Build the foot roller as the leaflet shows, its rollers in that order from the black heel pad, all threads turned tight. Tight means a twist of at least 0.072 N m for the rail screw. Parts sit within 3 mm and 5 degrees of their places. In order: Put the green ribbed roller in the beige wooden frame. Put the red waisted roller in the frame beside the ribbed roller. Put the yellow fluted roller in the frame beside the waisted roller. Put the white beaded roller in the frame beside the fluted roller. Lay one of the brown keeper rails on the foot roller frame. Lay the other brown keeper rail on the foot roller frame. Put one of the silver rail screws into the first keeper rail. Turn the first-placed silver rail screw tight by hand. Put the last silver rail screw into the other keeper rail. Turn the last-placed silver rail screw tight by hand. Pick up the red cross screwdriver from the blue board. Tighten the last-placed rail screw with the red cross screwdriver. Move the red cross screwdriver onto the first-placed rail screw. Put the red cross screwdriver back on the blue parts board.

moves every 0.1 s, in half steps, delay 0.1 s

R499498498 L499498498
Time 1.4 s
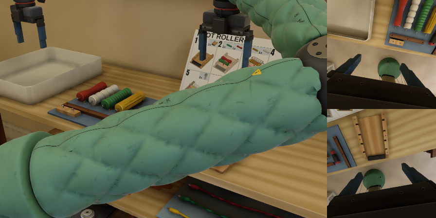C527 R541585473500600500583500444110e553548348 L388595552500600500583500444110e265560535

B502495500
B506483500
B511472500
B512470500
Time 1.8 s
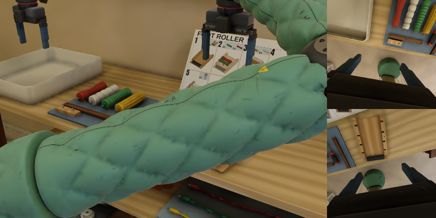C527 R543584473500600499583499444110e556548347 L391595552500600500583499444110e268560534

B509477500
hold
hold
hold
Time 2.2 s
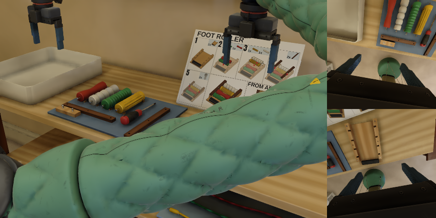C527 R556586470499600500583501444110e566548345 L403594549499600500583501444110e278560531

hold
hold
hold
hold
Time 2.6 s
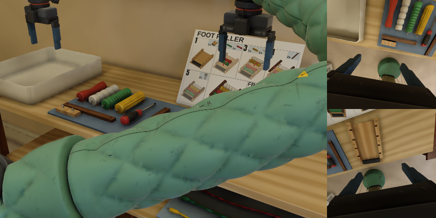C527 R554585470500600499583500444110e566548345 L402595550500600500583500444110e278560532

hold
hold
hold
R508508468500510500500 L524520507500500500460
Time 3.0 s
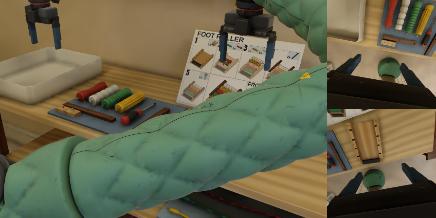C527 R554585470500600499583500444110e566548345 L401595549500600500583500444110e278560532

R517520434500520500500 L551542516500500500460
R525528412500526500500 L569556520500500500460
R526532400500528500500e504542414 L576564523502498499460e577504534
R525532398500530500500e499546410 L579568524502498499474e582506535
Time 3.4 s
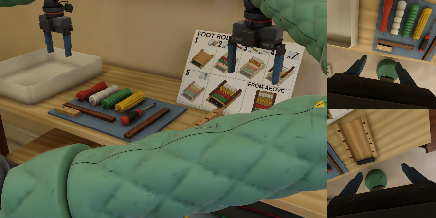C527 R558590456500600499573499432110e567554334 L413605553500600499583500444070e286560536

R523528399500530500500e497552413 L577566525e586510533
R525530398500532500500e495556414 L578570526e589516531
R521528405500530500500e491556421 L576566527e589520530
R517522421500524500500e492548438 L579566528e589522527
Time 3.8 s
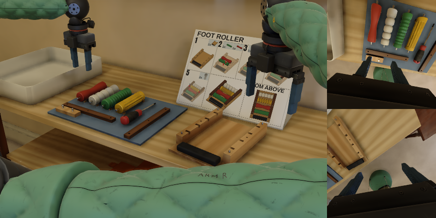C527 R564598434500600500555500417110e566565312 L430620559499600500583500445054e303562542

R512516442500516500500e493534461 L579568528501498497500e590526524
R505506472500508500500 L574568528e588528521
L571566527
R496496500 L560552522
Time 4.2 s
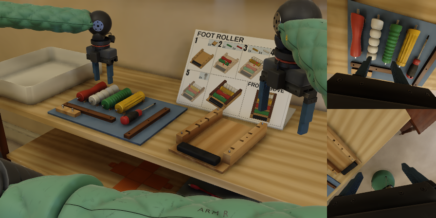C527 R567601423500600501546501411110e564574300 L448636565500600500584500446054e320566547

L544536515502498499500
L522516507
hold
hold
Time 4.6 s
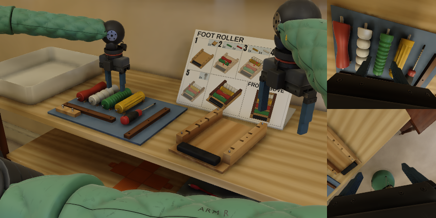C527 R566601423500600500546500411110e564574300 L456643568500600500584500446054e332570549

hold
hold
hold
R497496499
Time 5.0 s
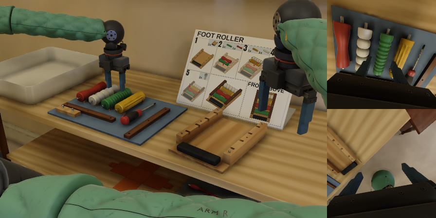C527 R566601423500600500546500411110e564574300 L456643568500600500584500446054e332570549

R497494499 L497496499
hold
hold
hold
L498516501
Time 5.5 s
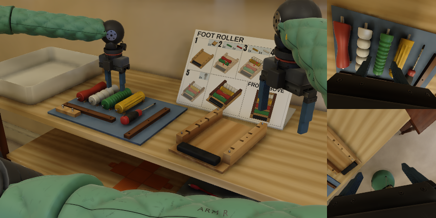C527 R566601423500600500546500411110e564574300 L456643568500600500584500446054e331570549

L499536503
R496496500 L499546503e519526506
L498546501e518518504
L496536497
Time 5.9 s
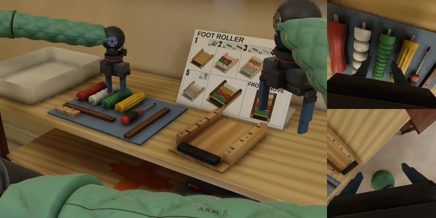C527 R566601423500600500546500411110e564574300 L456650569500600500584500446054e332574550

L496526497
L497512499
hold
hold
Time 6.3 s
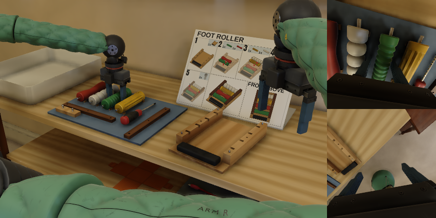C527 R566601423500600500546500411110e564574300 L456656568500600500584500446054e333576550

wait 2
L497498499500502500460
L497498499500502500460
L497496499500500500460
L497498499500498500461
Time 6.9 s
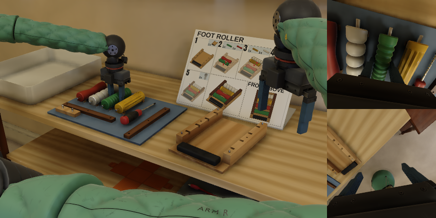C527 R566601423500600500546500411110e564574300 L456656568500600500584500446039e333576550

hold
hold
hold
hold
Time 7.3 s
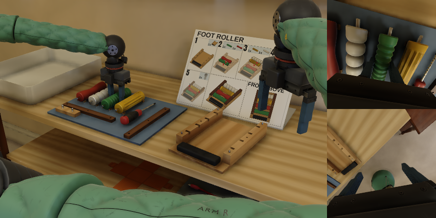C527 R566601423500600500546500411110e564574300 L456656568500600500584500446039e333576550

hold
hold
hold
hold
